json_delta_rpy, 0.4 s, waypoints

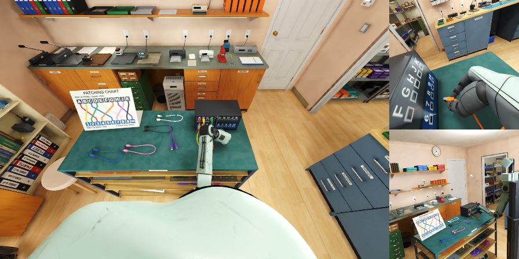R 688 140 912, 67 27 -70, 7 -95 -30, 0, tips 19 45 148, 21 71 150, 8 53 76, -14 51 67. Base. Head 30 52. Camera 95 38 1676, 53 31 -79, 50 -87 0

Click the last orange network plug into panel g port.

{"arm": {"position": {"x": 0.3, "y": -4.5, "z": 4.0}, "rotation": {"roll": 12.0, "pitch": 1.7, "yaw": 2.1}, "thumb": {"thumb_x": 1.6, "thumb_y": 11.0, "thumb_z": -3.5}, "index": {"index_x": 1.9, "index_y": -11.9, "index_z": -3.9}, "middle": {"middle_x": -0.1, "middle_y": -0.5, "middle_z": 0.4}, "ring": {"ring_x": 0.0, "ring_y": -0.4, "ring_z": 0.7}}, "base": {"forward": 0.1, "left": 0.0, "turn_left": 0.0}, "head": {"pan": -0.1, "tilt": 0.0}}
